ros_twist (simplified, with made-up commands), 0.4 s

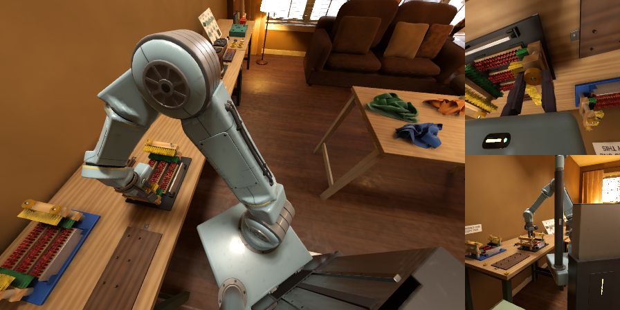R 337 330 942, 0 0 -100, -72 69 -1, 27. Camera 4 150 1464, 52 -28 -81, -47 -88 0

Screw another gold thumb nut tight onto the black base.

twist: {linear: {x: 0.028, y: 0.010, z: 0.000}, angular: {x: 0.00, y: 0.00, z: -2.18}}
gripper: {position: 0.000}
